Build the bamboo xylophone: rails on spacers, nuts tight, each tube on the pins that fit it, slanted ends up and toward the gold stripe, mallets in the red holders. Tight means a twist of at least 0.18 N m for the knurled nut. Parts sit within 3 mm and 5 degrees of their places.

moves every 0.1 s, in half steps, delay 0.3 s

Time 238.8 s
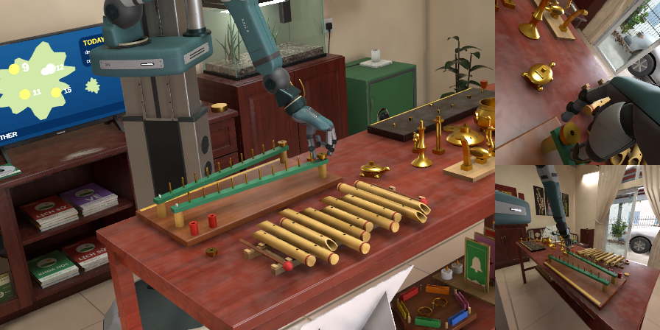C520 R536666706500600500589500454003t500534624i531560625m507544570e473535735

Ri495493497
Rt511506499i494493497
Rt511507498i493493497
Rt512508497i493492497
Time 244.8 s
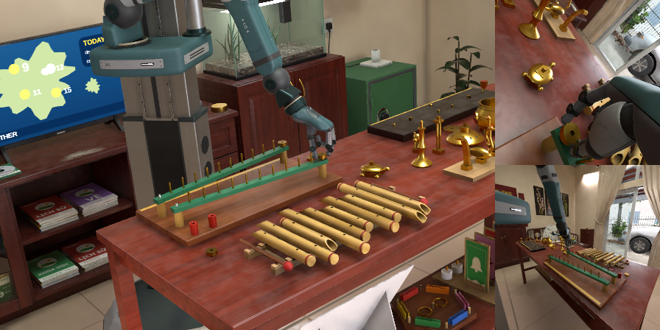C520 R536666706500600500589500453002t501535624i530560625m507544570e473535735

Rt512507498i494492497
Rt513508497i493492496
Rt513509497i493491497
Rt513511496i494490496
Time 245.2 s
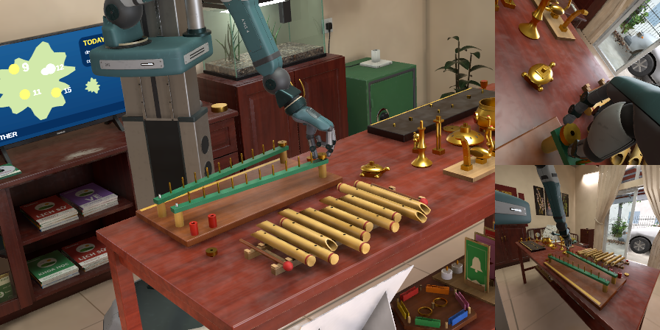C520 R536666706500600500589500454006t504532624i526562626m507544570e473535735

Ri495489497
Rt509513496
Rt503499500i498501500
Rt501496500i499504500
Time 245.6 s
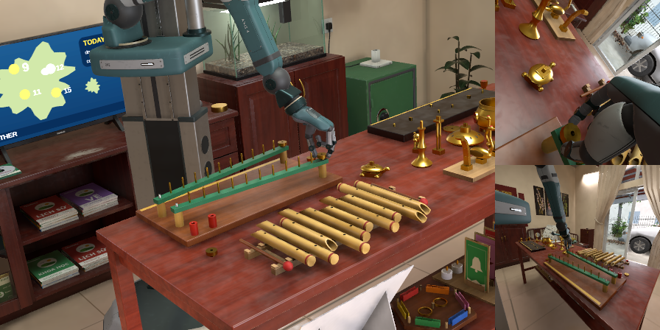C520 R536666706500600500589500454011t513529624i518565626m507544570e473535735

Rt499495500i500504500
Rt494497500i505502500
Rt487501500i512499500
Rt483506500i515494500
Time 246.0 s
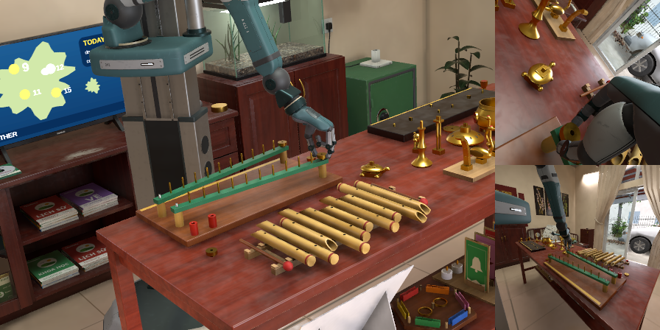C520 R536666706500600500589500454016t517526624i515569626m507544570e473535735

Rt487509499i512492499
Rt496510499i505491499
Rt505511499i497490498
Rt509512499i493489497
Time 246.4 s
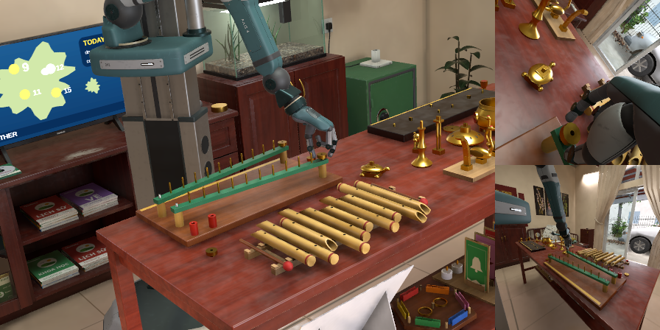C520 R536666706500600500589500454010t500529624i530564626m507544570e473535735

Rt510507500i494492498
Ri495493498
Rt510506499i495493497
Rt511507498i495493497
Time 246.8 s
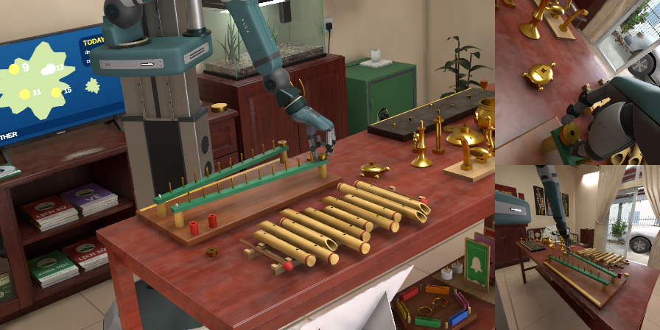C520 R536666706500600500589500454001t501535624i528559625m507544570e473535735

Rt512507497i494493496
Rt512508497i493492497
Rt512509497i493491497
Rt511511497i494490497
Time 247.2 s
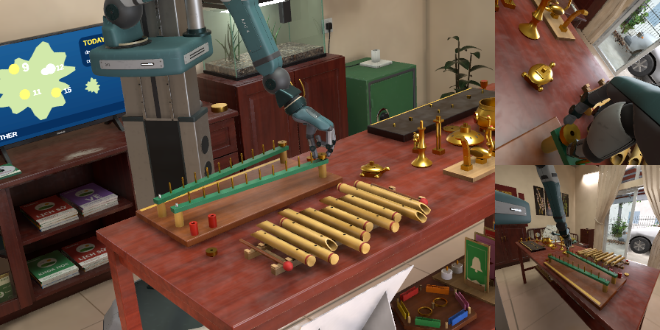C520 R536666706500600500589500454006t506532624i525562625m507544570e473535735

hold
Rt504499500i497501500
Rt503496499i499504500
Rt502495500i500505500
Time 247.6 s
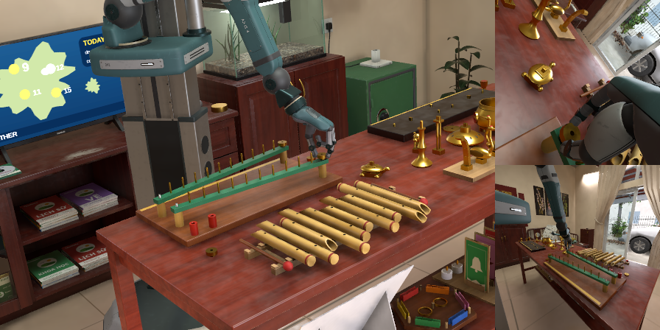C520 R536666706500600500589500454010t515529624i515565625m507544570e473535735

Rt497497500i503503500
Rt489500500i509500500
Rt484505500i514496500
Rt485508500i514493500
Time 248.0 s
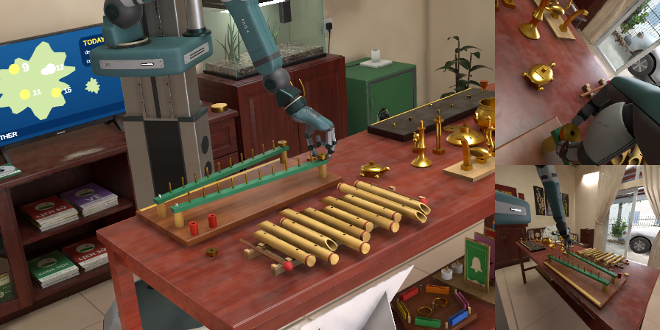C520 R536666706500600500589500454017t516525624i516570626m507544570e473535735

Rt492508499i508492499
Rt501510499i499490498
Rt508512499i494488497
Rt509511499i493489497
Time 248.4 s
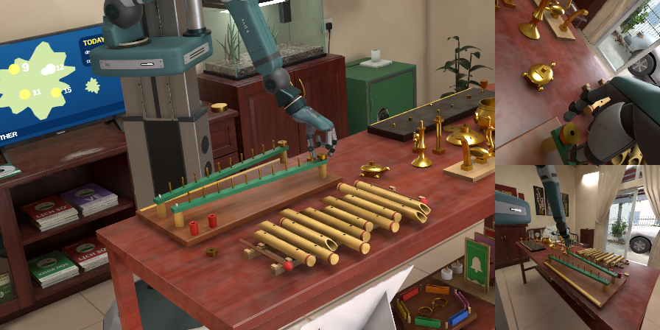C520 R536666706500600500589500454009t500530624i531565626m507544570e473535735

Rt510507500i495492498
Rt510506499
Rt511506498i495493497
Rt512507497i493493496
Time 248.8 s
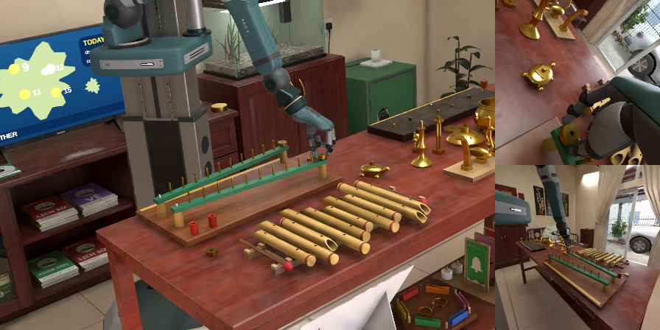C520 R536666706500600500589500453002t502535624i528560625m507544570e473535735

Rt512508497i492493496
Rt513509497i493492497
Rt512510497i494490497
Rt511512496
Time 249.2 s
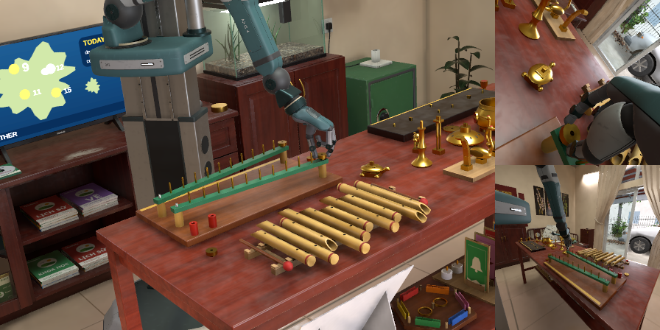C520 R536666706500600500589500454007t506531624i523563625m507544570e473535735

hold
Rt503498500i498502500
Rt502495500i499505500
Rt499496500i500504500
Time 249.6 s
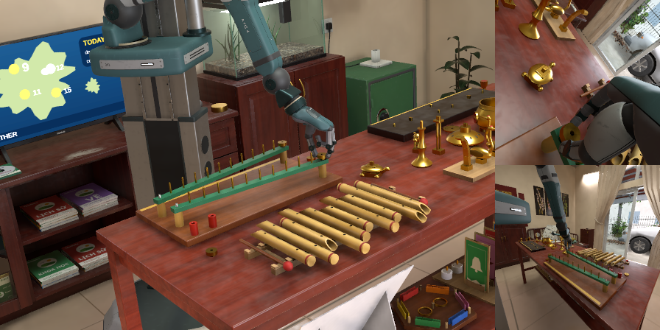C520 R536666706500600500589500454011t515529624i516566625m507544570e473535735

Rt493498500i507502500
Rt486503500i513497500
Rt484507500i515493500
Rt489508500i511492500
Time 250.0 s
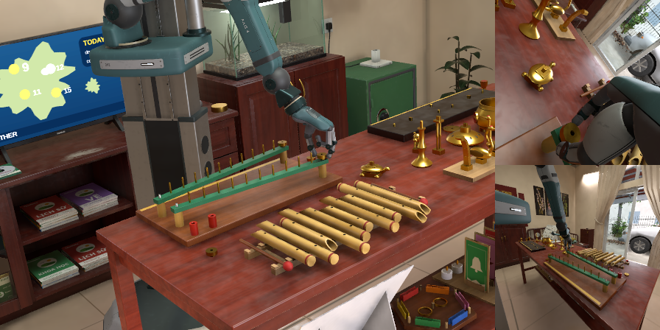C520 R536666706500600500589500454017t514525624i517570625m507544570e473535735

Rt498509499i503491499
Rt506511499i496489498
Rt509512498i493488496
Rt510507499i494492497
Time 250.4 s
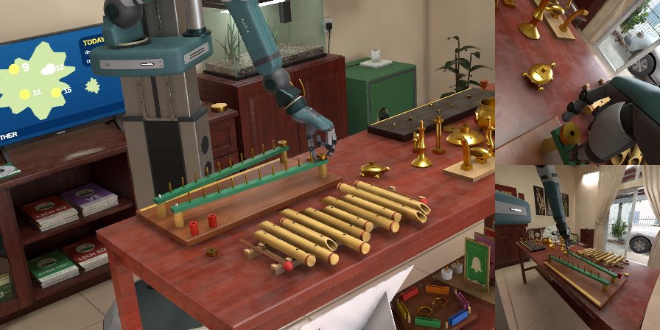C520 R536666706500600500589500454005t499533624i532561625m507544570e473535735

Ri494492497
Rt510507499i494493497
Rt511507498i493493497
Rt512508497i493492496
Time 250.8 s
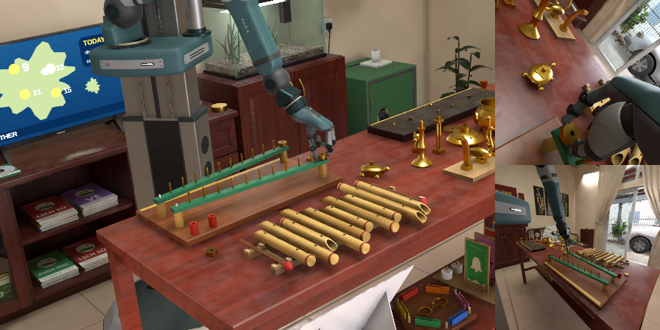C520 R536666706500600500589500454003t502534624i529560625m507544570e473535735

Rt513509497i493491496
Rt513510497i494490497
R498500500i495489497
Rt509513496
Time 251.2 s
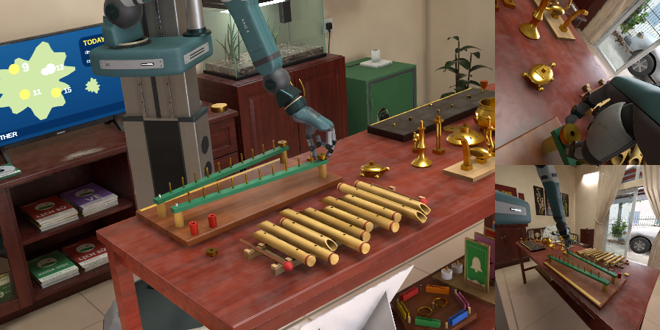C520 R536666706500600500589500454008t506531624i523564625m507544570e473535735

Rt504499499i498501499
Rt502496500i499504500
Rt500496500
Rt495497500i503502500
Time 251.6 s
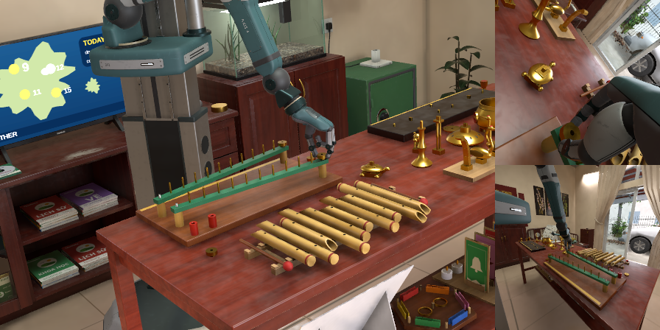C520 R536666706500600500589500454012t516529624i515566626m507544570e473536735

Rt488500500i510499500
Rt484505500i515495500
Rt486508500i514493500
Rt494509499i506492499
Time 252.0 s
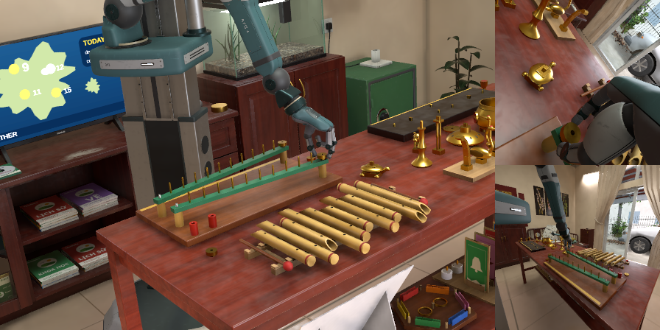C520 R536666706500600500589500454017t512525624i519569625m507544570e473536735

Rt503511499i498490498
Rt509512499i494488497
Rt510508500i494491498
Ri495493498
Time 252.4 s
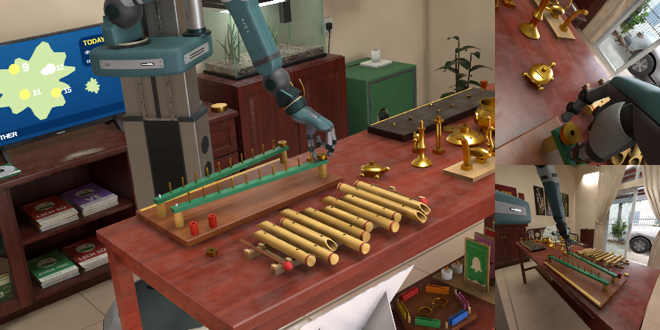C520 R536666706500600500589500454005t499533624i531561625m507544570e473536735

Rt510506499i495493497
Rt510507498i494493497
Rt511507497i493493496
Rt512508497i493492497
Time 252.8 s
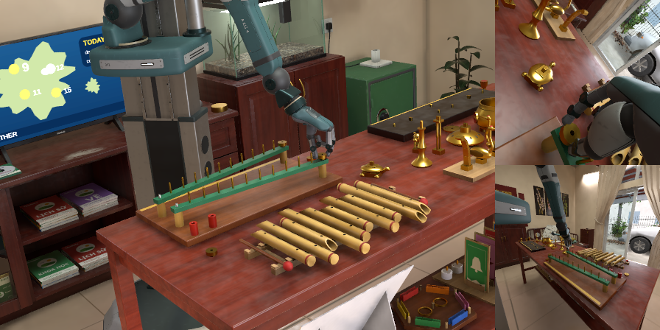C520 R536666706500600500589500454003t503534624i528560625m507544570e473535735

Rt512509497i493491497
Rt511510497
Rt510511496i497489496
Rt504499500i497501500
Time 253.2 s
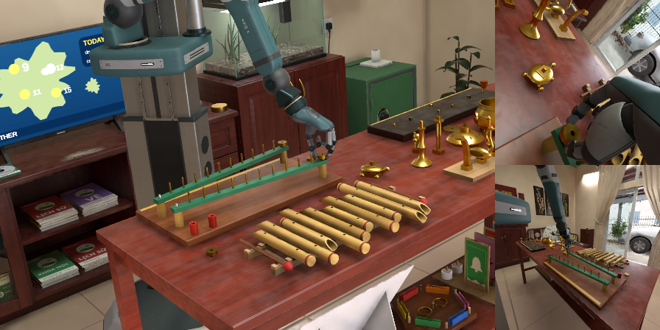C520 R536666706500600500589500454009t510530624i520564626m507544570e473536735

Rt503497500i498503500
Rt502495500i499505500
Rt498496499i501503499
Rt491499500i508501500
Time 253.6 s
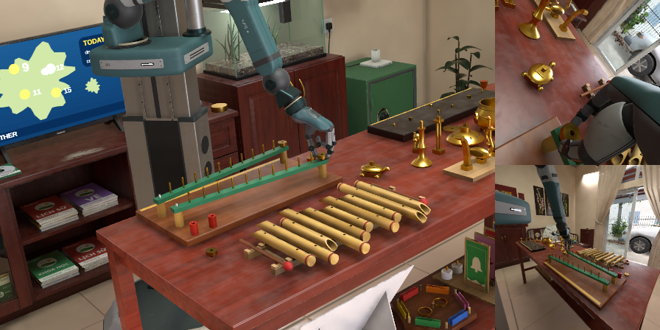C520 R536666706500600500589500454012t516528624i515566626m507544570e473536735

Rt485504500i514497500
Rt484508500i515493500
Rt490508500i509492500
Rt500510500i501491499
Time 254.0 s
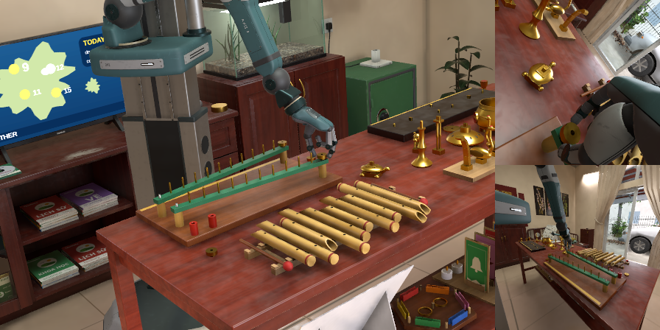C520 R536666706500600500589500454016t508525624i523569625m507544570e473536735

Rt507511499i495489498
Rt509512498i493488496
Rt510506499i495492497
Ri495493497
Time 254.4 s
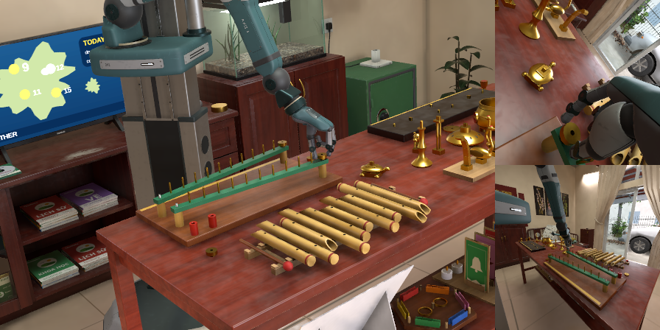C520 R536666706500600500589500454001t501535624i530559625m507544570e473536735

Rt510506498i494493497
Rt511507498i493493497
Rt512507498i493492497
Rt512509497i493492497
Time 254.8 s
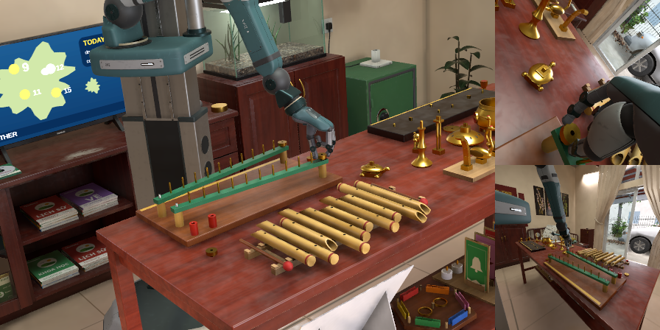C520 R536666706500600500589500454003t503534624i528560625m507544570e473536735

Rt512510497i494491497
Rt511511496
Rt509512496i498489497
Rt504499500i498502500
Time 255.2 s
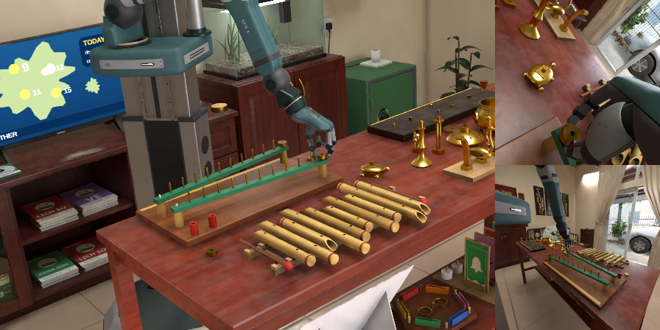C520 R536666706500600500589500454009t509530624i520564626m507544570e473536735

Rt502496500i498505500
Rt500495500
Rt494497499i505502499
R500500498t487501500i512498500
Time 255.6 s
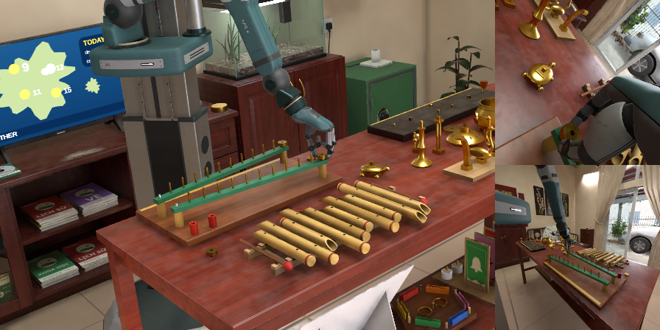C520 R536666706500600500589500454013t516528624i515568626m507544570e473536735

Rt484506500i516494500
Rt487508500i512492500
Rt496509500i504491499
Rt505511499i497490498
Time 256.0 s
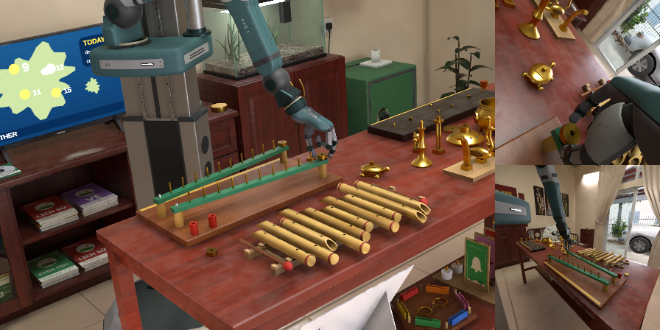C520 R536666706500600500589500453014t505526624i526568626m507544570e473536735

Rt509512499i493488497
Rt510508499i494491497
Rt510507499i495492497
Ri495492497
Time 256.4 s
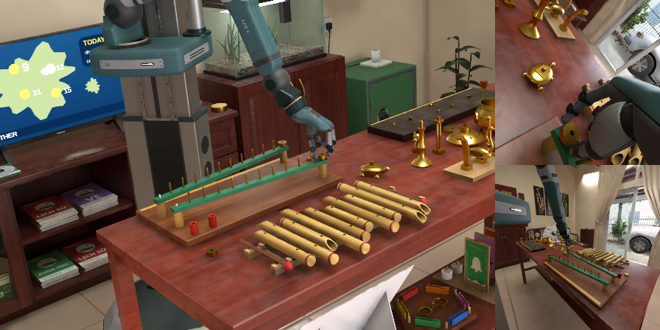C520 R536666706500600500589500453002t501535624i530560625m507544570e473536735

Rt511507498i494493497
Rt512507498i493493497
Rt513508497i493492497
Rt513510497i493491497
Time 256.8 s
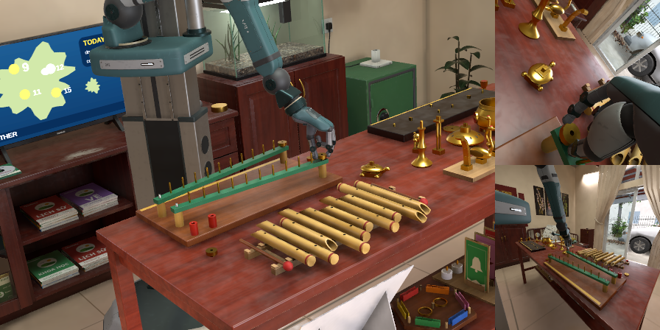C520 R536666706500600500589500454004t503534624i528561625m507544570e473536735

Rt512511496i494490496
Rt510512496
Rt505500500i497501500
Rt504497500i499503500
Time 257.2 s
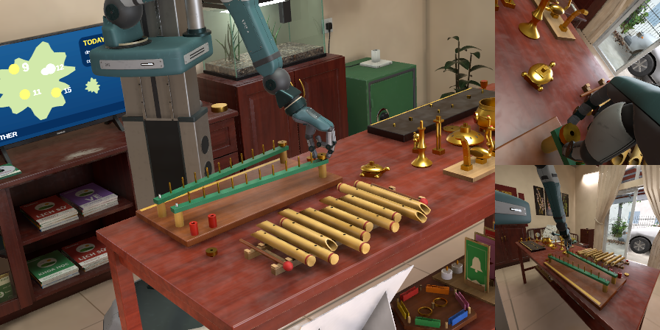C520 R536666706500600500589500454011t512528624i518565626m507544570e473536735

Rt502496500i499504500
Rt498497499i503503499
Rt489500500i509500500
Rt484505500i515496500
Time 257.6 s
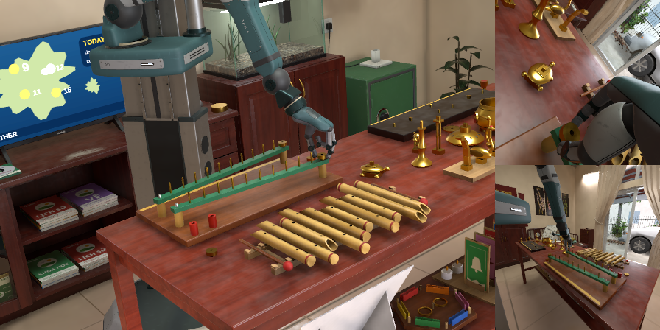C520 R536666706500600500589500454016t517526624i515569625m507544570e473536735

Rt484508500i514493500
Rt492509499i508492499
Rt501510499i499490499
Rt508512499i494488498
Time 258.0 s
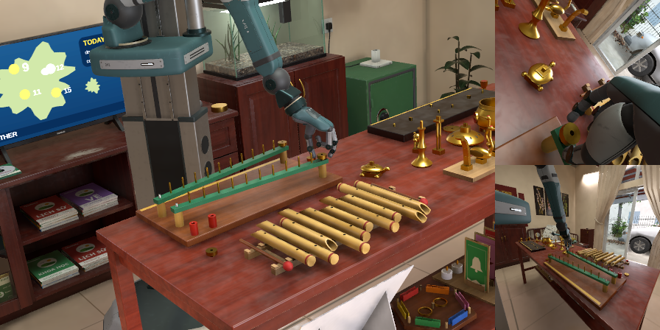C520 R536666706500600500589500454012t501528624i529566625m507544570e473536735

Rt509511499i493489497
Rt510507500i495492498
Rt511506499i495493497
Rt511506498i494493497
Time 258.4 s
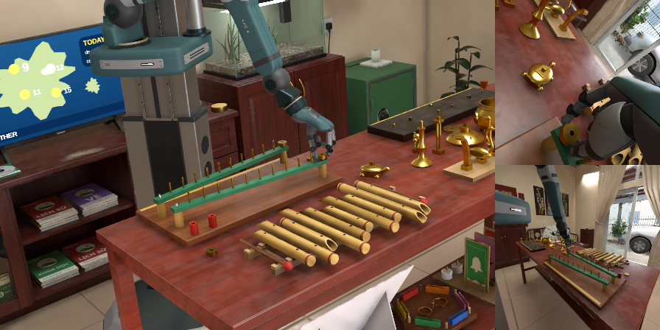C520 R536666706500600500589500454001t501535624i529559625m507544570e473536735

Rt512507497i494493496
Rt512508497i493492496
Rt512509497i493491497
Rt511510497i494490497
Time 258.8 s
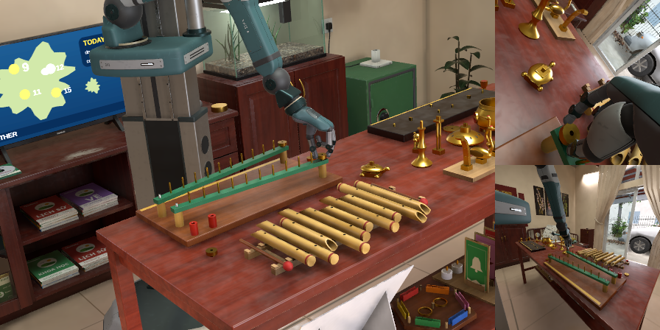C520 R536666706500600500589500454006t505532624i525562625m507544570e473536735

Rt509512496i496489497
Rt508512496
Rt503498500i498503500
Rt502495500i499505500
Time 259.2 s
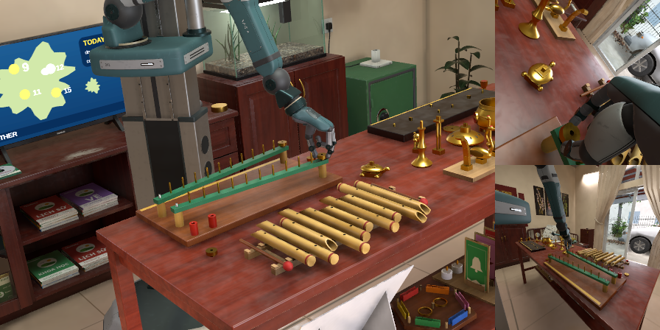C520 R536666706500600500589500454010t514529624i516565625m507544570e473536735

Rt499495500i500505500
Rt493498500i507502500
Rt486502500i513498500
Rt484507500i516493500
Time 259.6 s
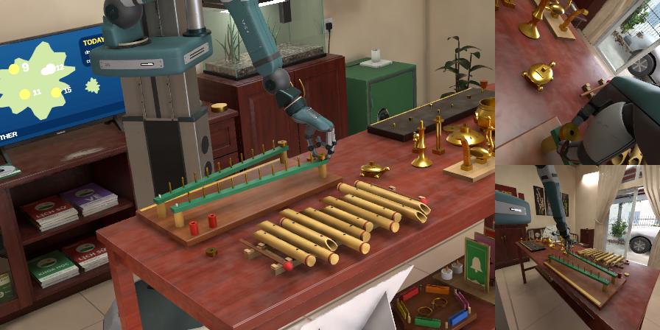C520 R536666706500600500589500454015t517526624i515568625m507544570e473536735

Rt489508500i511492500
Rt497510500i502491499
Rt505511499i495489498
Rt509512498i493488496
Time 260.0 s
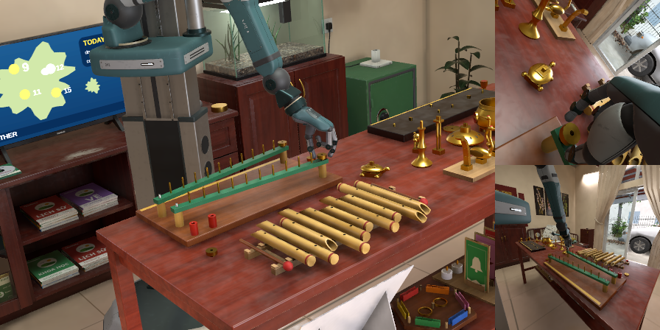C520 R536666706500600500589500454011t501528624i530566626m507544570e473536735

Rt510507499i495492497
Rt510506499
Rt510506499i494493498
Rt511506498i493493497
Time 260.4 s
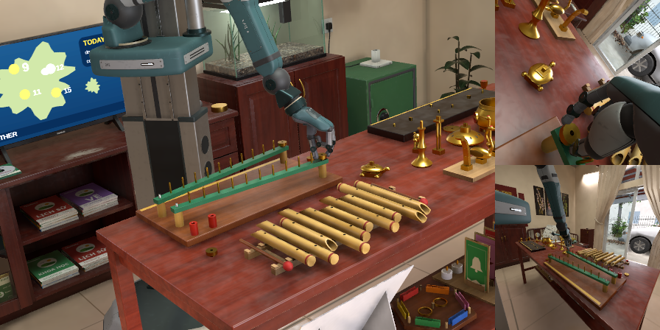C520 R536666706500600500589500453001t502535624i529559625m507544570e473536735

Rt512507498i493493497
Rt512509497i493492496
R498500500t512510496i494491496
Rt511511496i495490497
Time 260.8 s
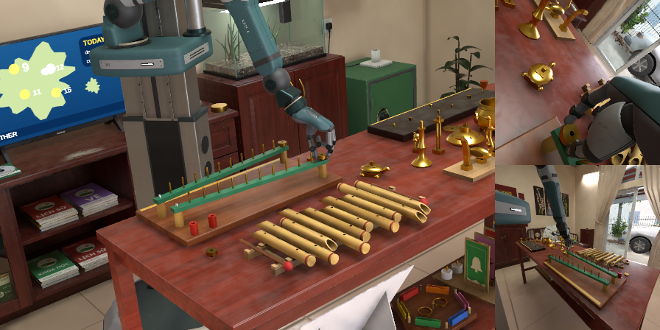C520 R536666706500600500589500454006t505532624i524562626m507544570e473536735

Rt509512496
Rt504499500i498501500
Rt502496500i499504500
Rt501495500i499504500
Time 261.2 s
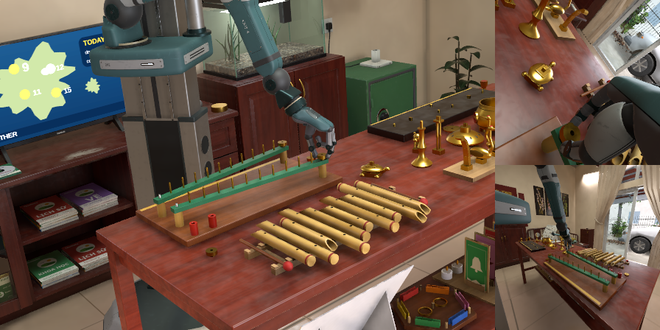C520 R536667706500600500589500454011t515529624i515565625m507544570e473536735

Rt496497500i504503500
Rt489501500i511500500
Rt484506500i516495500
Rt485508500i513492500
